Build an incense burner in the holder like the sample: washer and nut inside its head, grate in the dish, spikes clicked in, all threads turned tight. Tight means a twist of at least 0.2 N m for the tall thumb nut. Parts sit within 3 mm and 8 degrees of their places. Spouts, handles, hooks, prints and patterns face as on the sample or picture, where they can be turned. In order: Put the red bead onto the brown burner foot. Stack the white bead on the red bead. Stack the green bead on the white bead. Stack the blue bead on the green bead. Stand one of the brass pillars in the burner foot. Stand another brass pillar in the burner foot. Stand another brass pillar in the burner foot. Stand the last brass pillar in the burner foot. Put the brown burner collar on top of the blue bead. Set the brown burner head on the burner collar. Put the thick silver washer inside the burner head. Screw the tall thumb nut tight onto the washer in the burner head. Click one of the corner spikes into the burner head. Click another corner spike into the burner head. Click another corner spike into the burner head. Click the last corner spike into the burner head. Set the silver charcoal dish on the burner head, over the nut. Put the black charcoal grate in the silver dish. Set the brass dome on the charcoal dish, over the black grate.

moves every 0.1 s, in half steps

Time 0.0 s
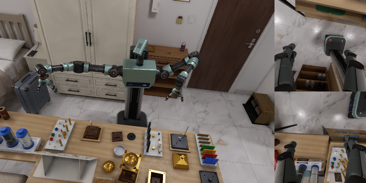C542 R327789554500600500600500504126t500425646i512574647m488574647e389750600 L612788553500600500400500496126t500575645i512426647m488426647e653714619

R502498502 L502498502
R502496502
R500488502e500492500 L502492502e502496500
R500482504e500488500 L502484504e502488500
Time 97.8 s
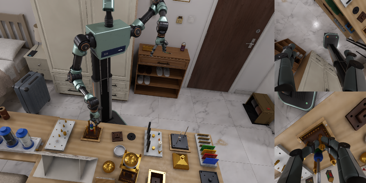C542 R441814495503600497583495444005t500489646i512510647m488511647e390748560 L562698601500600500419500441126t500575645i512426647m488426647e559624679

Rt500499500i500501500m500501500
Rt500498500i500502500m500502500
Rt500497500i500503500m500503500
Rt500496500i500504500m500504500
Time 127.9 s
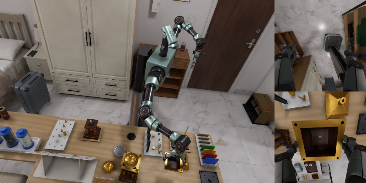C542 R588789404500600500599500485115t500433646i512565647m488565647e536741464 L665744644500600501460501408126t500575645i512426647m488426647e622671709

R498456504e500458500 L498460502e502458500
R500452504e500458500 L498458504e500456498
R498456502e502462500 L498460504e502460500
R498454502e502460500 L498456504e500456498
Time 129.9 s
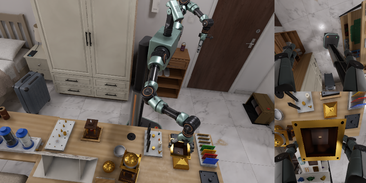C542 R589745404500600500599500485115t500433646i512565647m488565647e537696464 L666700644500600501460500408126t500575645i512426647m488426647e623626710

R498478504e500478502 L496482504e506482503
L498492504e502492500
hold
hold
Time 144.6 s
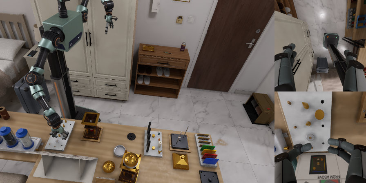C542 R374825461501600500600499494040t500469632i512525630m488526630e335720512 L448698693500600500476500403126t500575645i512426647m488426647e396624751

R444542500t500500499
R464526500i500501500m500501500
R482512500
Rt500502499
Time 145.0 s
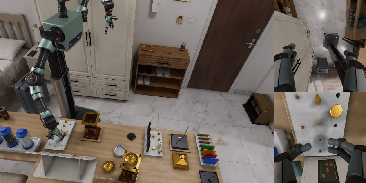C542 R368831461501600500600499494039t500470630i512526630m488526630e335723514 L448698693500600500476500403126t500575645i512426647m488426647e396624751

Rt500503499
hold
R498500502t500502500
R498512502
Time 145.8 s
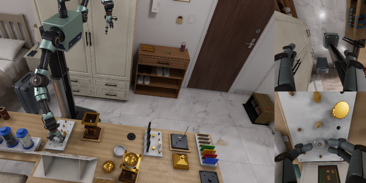C542 R368837461500600500600500494036t500473630i512526630m488526630e341727516 L448698693500600500476500403126t500575645i512426647m488426647e396624751

hold
hold
hold
Rt500508500i500492500m500492500
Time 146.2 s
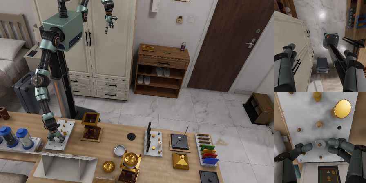C542 R368837461500600500600500494036t500473630i512526630m488526630e342727516 L448698693500600500476500403126t500575645i512426647m488426647e396624751

R500500502t500501500i500499500m500499500
Rt500502499i500498500m500498500
Rt500502500i500495500m500495500
R498498500t500508500i500495500m500495500
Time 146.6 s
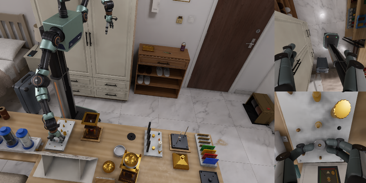C542 R368838461499600500600501494026t500478629i512520630m488521631e343728516 L448698693500600500476500403126t500575645i512426647m488426647e396624751

Rt500503500i500495500m500495500
Rt500498500i500496500m500495500
Rt500500499i500499500m500499500
Rt500504498i500497499m500497499
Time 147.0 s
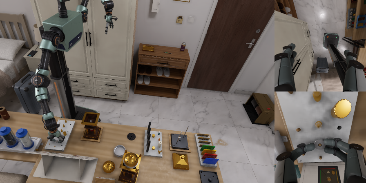C542 R368838461500600500600500494021t500479630i512517630m488517631e343728516 L448698693500600500476500403126t500575645i512426647m488426647e396624751

R498496502t500508497i500495498m500495498
R498484502
R500470502i500494498
R511458509t500508496m500494497
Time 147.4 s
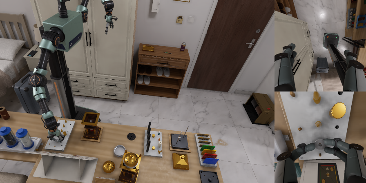C542 R368834461499600500600501494021t500479630i512517631m488517631e339726515 L448698693500600500476500403126t500575645i512426647m488426647e396624751

R523454522
R533454539
R538462552
R533484559
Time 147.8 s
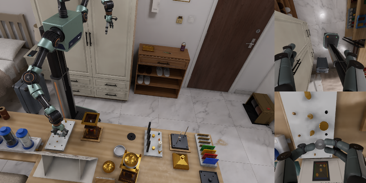C542 R375825470499600500600501494021t500479630i512517631m488517631e329720513 L448698693500600500476500403126t500575645i512426647m488426647e396624751

R525502560
R514514549
R505516530
R500512516
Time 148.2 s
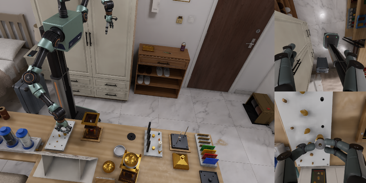C542 R378828479499600500600501494021t500479630i512517631m488517631e327722516 L448698694500600500476500403126t500575645i512426647m488426647e396624751

hold
hold
hold
R500504500
R500508500
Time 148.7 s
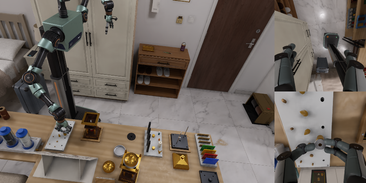C542 R378829479499600500600501494021t500479630i512517631m488517631e328723517 L448698693500600500476500403126t500575645i512426647m488426647e396624751

R500510502
R498508500
hold
hold
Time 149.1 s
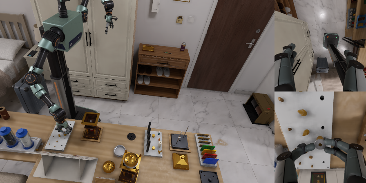C542 R378831479499600500600501494021t500479630i512517631m488517631e329725518 L448698694500600500476500403126t500575645i512426647m488426647e396624751

hold
R498498502t500506497i500495498m500495498
Rt500502499i500498499m500498499
Rt500499500i500501500m500501500
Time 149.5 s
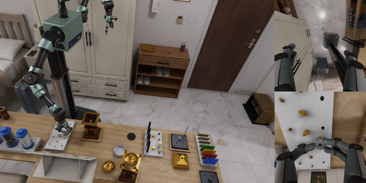C542 R378831479499600500600501494021t500479630i512517631m488517631e329725518 L448698693500600500476500403126t500575645i512426647m488426647e396624751

R500496500t500498500i500502500m500502500
R500488500t500496500i500504500m500504500
R498482500t500494500i500508500m500508500
Rt500496500
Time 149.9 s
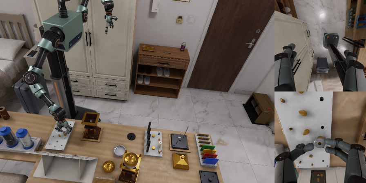C542 R378829479499600500600501494028t500475630i512521631m488521631e328723517 L448698693500600500476500403126t500575645i512426647m488426647e396624751

R498494502m500504500
hold
hold
hold
Rt500495506i500506506m500506506
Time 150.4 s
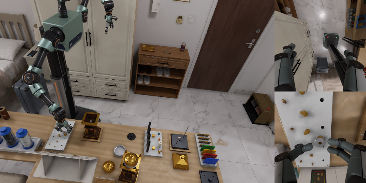C542 R378829479499600500600501494035t500473630i512525631m488525631e327723517 L448698694500600500476500403126t500575645i512426647m488426647e396624751

Rt500482514i500520514m500521514
Rt500463516i500537516m500538516
Rt500464510i500540509m500541509
Rt500471502m500527502
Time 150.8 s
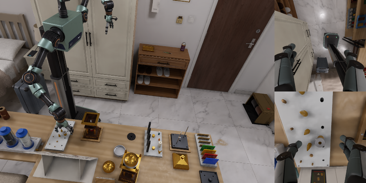C542 R378829479499600500600501494115t500435647i512566648m488567648e327723517 L448698694500600500476500403126t500575645i512426647m488426647e396624751

Rt500485498i500513498m500512498
Ri500504499
R498498500
Rt500504500i500496500m500496500
R496498500t500512500i500488500m500487500
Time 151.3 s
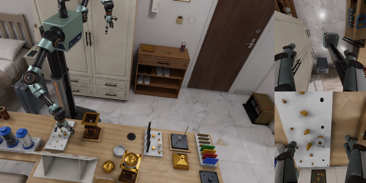C542 R378828479499600500600501494126t500426646i512573647m488572647e327723517 L448698694500600500476500403126t500575645i512426647m488426647e396624751

Rt500512500i500488500
R496498502t500510500i500489500m500489500
Rt500507500i500489500m500489500
Rt500505500i500488500m500488500
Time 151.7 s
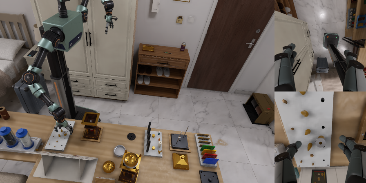C542 R378828479499600500600501494100t500440646i512557647m488557647e327722517 L448698693500600500476500403126t500575645i512426647m488426647e396624751

Rt500505499i500489500m500489500
Rt500506499i500489500m500488500
Rt500508500i500488500m500488500
Rt500509500i500488500m500488500
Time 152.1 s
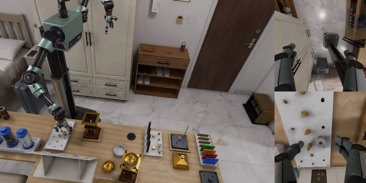C542 R378828479499600500600501494078t500448646i512543647m488542647e327722517 L448698693500600500476500403126t500575645i512426647m488426647e396624751

Rt500509500i500488500m500488500
Rt500509500i500488500m500488500
Rt500509500i500494500m500495500
Rt500511500i500495500m500495500
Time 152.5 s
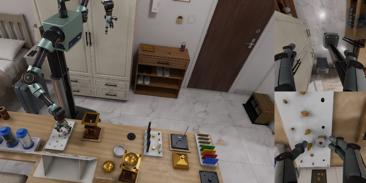C542 R378828479499600500600501494054t500459646i512530647m488529647e327722517 L448698694500600500476500403126t500575645i512426647m488426647e396624751

Rt500512500i500496500m500497500
Rt500505500i500499500m500499500
Rt500509498i500490498m500491498
Rt500504500i500498500m500499500
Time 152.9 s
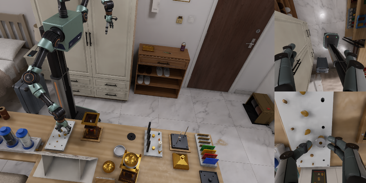C542 R378828479499600500600501494040t500469645i512526647m488526647e327722517 L448698693500600500476500403126t500575645i512426647m488426647e396624751

Rt500510498i500493498m500493498
Rt500501501i500503501m500503501
hold
Ri500504501
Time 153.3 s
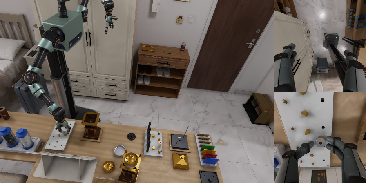C542 R378828479499600500600501494033t500474645i512524647m488525646e327722517 L448698694500600500476500403126t500575645i512426647m488426647e396624751

hold
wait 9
Rt500506500i500495500m500494500
R498500500
Rt500506500i500495500m500494500
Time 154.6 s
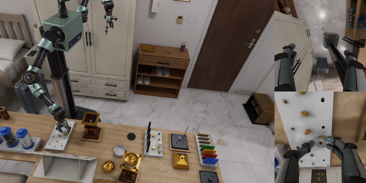C542 R378829479499600500600501494028t500477646i512523647m488522647e327722517 L448698694500600500476500403126t500575645i512426647m488426647e396624751

Rt500506500i500495500m500494500
Rt500506500i500495500m500494500
Rt500501500i500498500m500499500
Rt500504498i500497499m500496498
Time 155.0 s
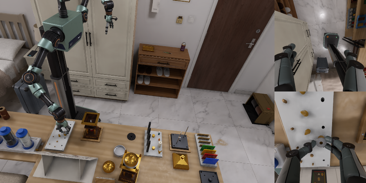C542 R378829479500600500600500494023t500480647i512520647m488520648e327722517 L448698694500600500476500403126t500575645i512426647m488426647e396624751

Rt500505498
hold
hold
hold
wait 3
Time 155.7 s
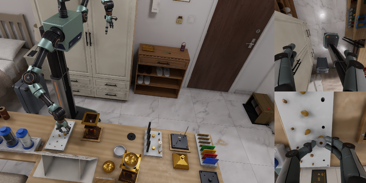C542 R378829479499600500600501494023t500480646i512520647m488519647e327722517 L448698694500600500476500403126t500575645i512426647m488426647e396624751

hold
R500496502500498498500
R500484502
R504470502500494500500
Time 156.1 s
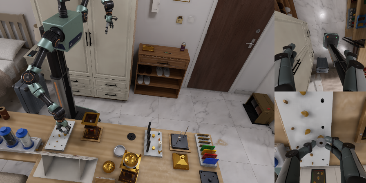C542 R378827479500600500600500495023t500480646i512520647m488519647e326721516 L448698693500600500476500403126t500575645i512426647m488426647e396624751

R516454502500488500500
R532442502500482500500
R547426505500480500500
R557410506500480500500
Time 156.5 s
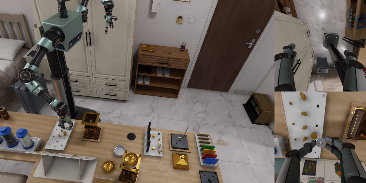C542 R386813480500600500600500508023t500480646i512520647m488519647e326713510 L448698693500600500476500403126t500575645i512426647m488426647e396624751

R557404508500480500500
R559400509502478500500
R558404512502476500500
R562404513500474500500
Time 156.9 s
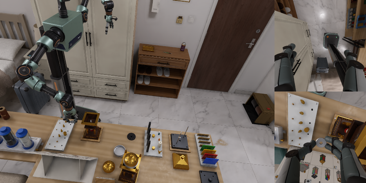C542 R399793481500600500597500525023t500480646i512520647m488519647e330699501 L448698693500600500476500403126t500575645i512426647m488426647e396624751

R568418514500472500500
R574436516500468500500
R582462515500468500500
R582490513500472500500
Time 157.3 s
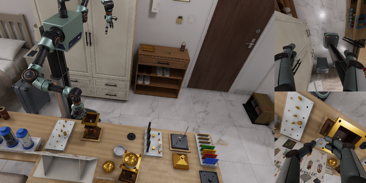C542 R416781484500600500589500546023t500480646i512520647m488519647e338708503 L448698693500600500475500403126t500575645i512426647m488426647e396624751

R588506514500472500500
R588516510500472500500
R574518510500474500500
R545514507498478498500
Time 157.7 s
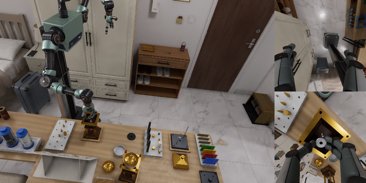C542 R433785486499600501578500562023t500480646i512520647m488519647e358727515 L448698693500600500476500403126t500575645i512426647m488426647e396624751

R519506504498486498500
hold
hold
hold
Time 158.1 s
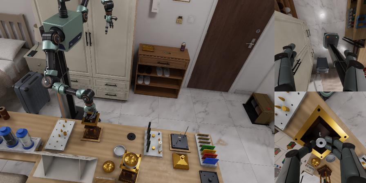C542 R434785486500600500575500566023t500480646i512520647m488519647e361729516 L448698694500600500475500403126t500575645i512426647m488426647e396624752

hold
R494514503
R491528507m500497500
R489532507
